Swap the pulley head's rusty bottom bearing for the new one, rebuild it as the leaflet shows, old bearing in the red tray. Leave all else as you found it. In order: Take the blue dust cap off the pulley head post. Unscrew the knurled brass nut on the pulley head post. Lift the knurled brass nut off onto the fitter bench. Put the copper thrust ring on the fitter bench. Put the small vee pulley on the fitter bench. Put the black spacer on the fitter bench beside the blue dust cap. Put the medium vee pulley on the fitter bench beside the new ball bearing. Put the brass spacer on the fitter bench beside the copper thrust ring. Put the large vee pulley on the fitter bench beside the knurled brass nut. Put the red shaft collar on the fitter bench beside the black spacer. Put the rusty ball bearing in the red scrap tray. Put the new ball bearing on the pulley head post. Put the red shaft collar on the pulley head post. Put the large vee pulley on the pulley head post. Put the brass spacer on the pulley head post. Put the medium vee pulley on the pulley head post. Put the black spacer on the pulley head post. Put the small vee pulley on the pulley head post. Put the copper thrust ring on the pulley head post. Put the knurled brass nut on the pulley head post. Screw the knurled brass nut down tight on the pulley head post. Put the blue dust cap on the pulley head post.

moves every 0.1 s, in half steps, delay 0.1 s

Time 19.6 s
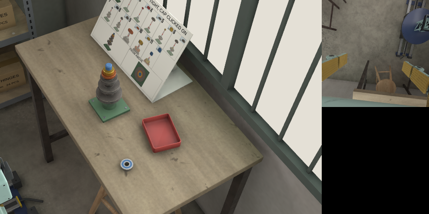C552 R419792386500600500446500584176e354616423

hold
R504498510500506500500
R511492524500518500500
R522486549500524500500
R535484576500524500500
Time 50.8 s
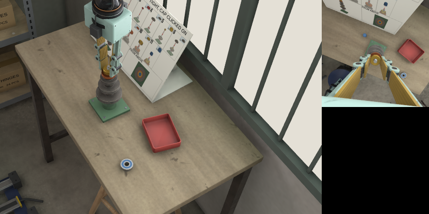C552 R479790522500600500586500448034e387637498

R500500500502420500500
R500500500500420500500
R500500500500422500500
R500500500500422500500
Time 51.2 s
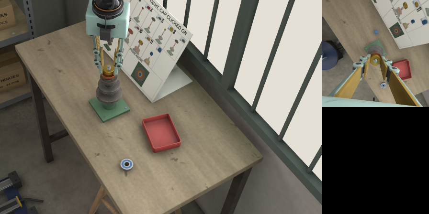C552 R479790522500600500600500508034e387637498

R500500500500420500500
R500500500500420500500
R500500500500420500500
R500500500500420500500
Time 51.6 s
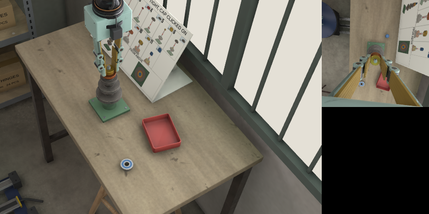C552 R479790522500600500577500564034e387637498

R500500500500420500500
R500500500500420500500
R500500500500420500500
R500500500500422500500
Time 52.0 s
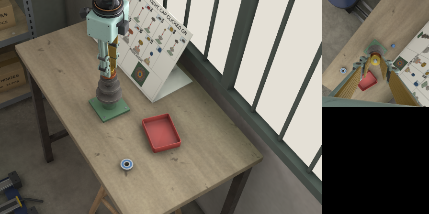C552 R479790522500600500525500597034e387637498

R500500500500422500500
R500500500500420500500
R500500500500420500500
R500500500500420500500
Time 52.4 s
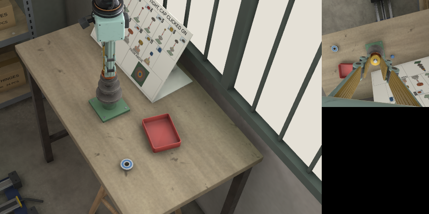C552 R479790522500600500464500593034e387637498

R500500500500420500500
R500500500500420500500
R500500498500420500500
R500500498500420500500
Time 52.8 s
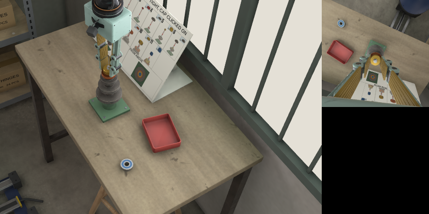C552 R479790522500600500416500555034e387636498

R500500500500420500500
R500500500500420500500
R500500500500422500500
R500500498500422500500
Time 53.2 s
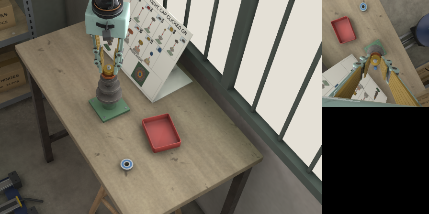C552 R479790522500600500400500496034e386636498

R500500498500420500500
R500500500500420500500
R500500500500420500500
R500500500500420500500
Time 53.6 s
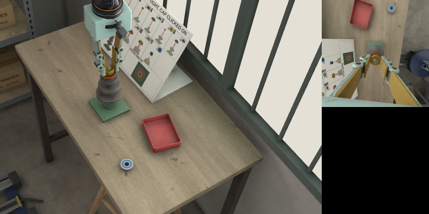C552 R479790522500600500421500439034e386636497

R500500498500420500500
R500500500500420500500
R500500500500420500500
R500500500500420500500
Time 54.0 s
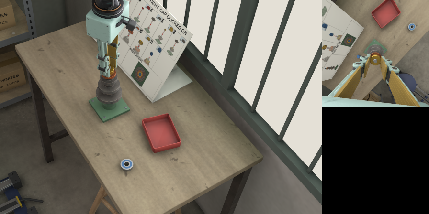C552 R479790522500600500471500404034e387636497

R500500500500440500500
R500500500500472500500
hold
hold
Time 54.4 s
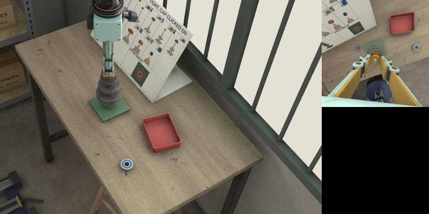C552 R479790522500600500507500400034e387636497

R500500500500500500510
hold
hold
hold
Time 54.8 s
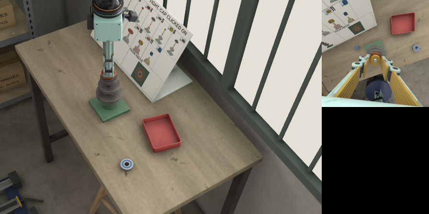C552 R479790522500600500507500400044e387636497

R500500500500506500500
R500500500500534500500
R500500500500566500500
R500500500500578500500
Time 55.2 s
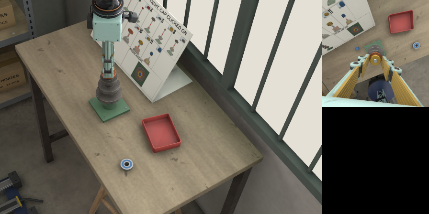C552 R479790522500600500488500401044e387636497

R500500500500580500500
R500500500500580500500
R500500500500580500500
R500500500498580500500
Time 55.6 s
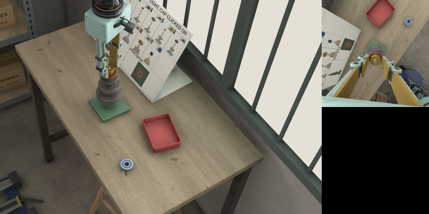C552 R479790522500600501433500426044e386636497

R500500500498580500500
R500500500500578500500
R500500498500578500500
R500500500500580500500
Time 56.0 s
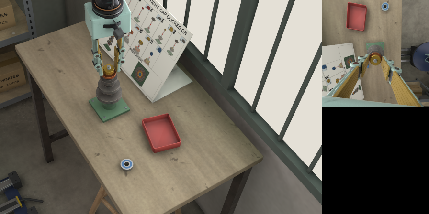C552 R479790522500600500404500472044e386636498

R500500502500580500500
R500500500500580500500
R500500500500580500500
R500500500500580500500
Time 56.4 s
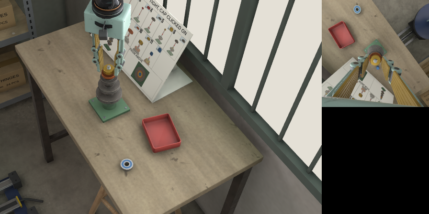C552 R479790522500600500408500540044e387636498

R500500500500578500500
R500500500500578500500
R500500500500580500500
R500500500500580500500
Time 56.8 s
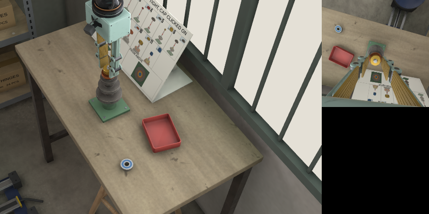C552 R479790522500600500449500586044e387636498

R500500500500580500500
R500500500500580500500
R500500500500578500500
R500500500500578500500
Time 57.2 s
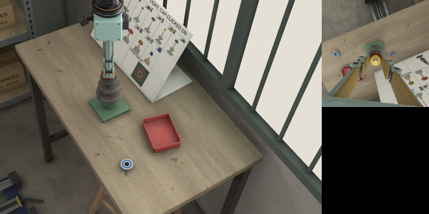C552 R479790522500600500508500600044e387636498

R500500500500580500500
R500500500500580500500
R500500500500580500500
R500500500500580500500
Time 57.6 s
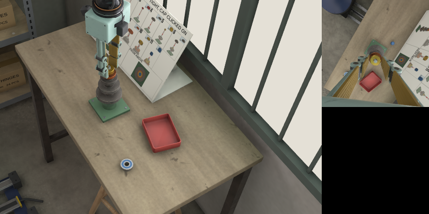C552 R479790522500600500565500576044e387637498

R500500500500580500500
R500500500500580500500
R500500500500578500500
R500500500500578500500
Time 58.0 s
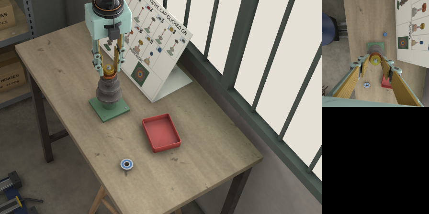C552 R479790522500600500595500532044e387637497

R500500500500580500500
R500500500500580500500
R500500500500580500500
R500500500500580500500
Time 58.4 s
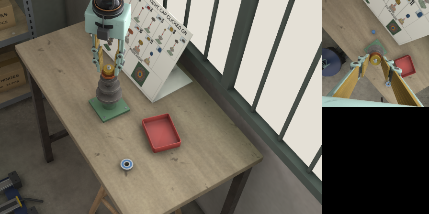C552 R479790522500600500593500463044e387637497

R500500500500578500500
R500500500500578500500
R500500500500570500500
R500500500500538500500
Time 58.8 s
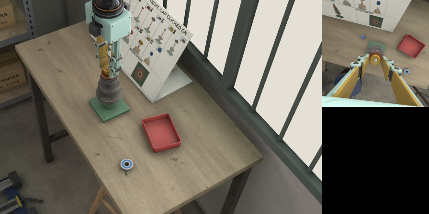C552 R479790522500600500556501417044e387637497

R500500500500510500500
hold
R500500500500500500460
R500500500500500500460
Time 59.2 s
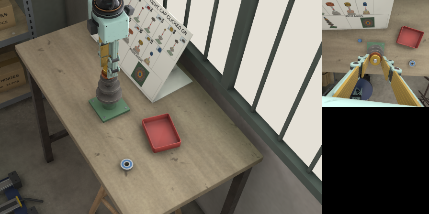C552 R479790522500600501546501411044e387636497

R500500500500498500460
R500500500500498500460
R500500500500500500490
R500500500500500500490
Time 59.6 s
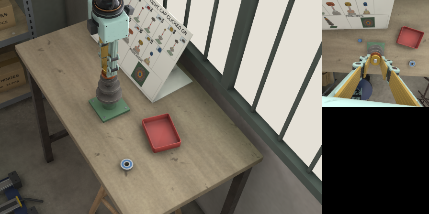C552 R479790522500600501547501412035e387636497

R500500500498490500490
R500500500500460500500
R500500500500432500500
R500500500500420498500
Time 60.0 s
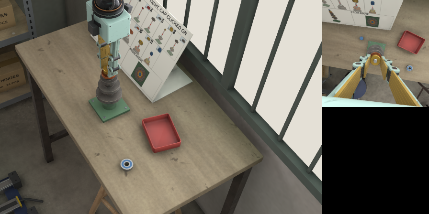C552 R479790522500600500570500428035e387637497

R500500500500420500500
R500500500500420500500
R500500500498420500500
R500500500500420500500
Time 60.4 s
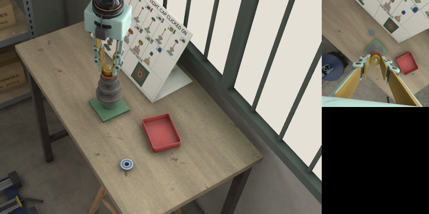C552 R479790522500600500599500483035e387637497

R500500500500420500500
R500500500500420500500
R500500500500420500500
R500500500500422500500
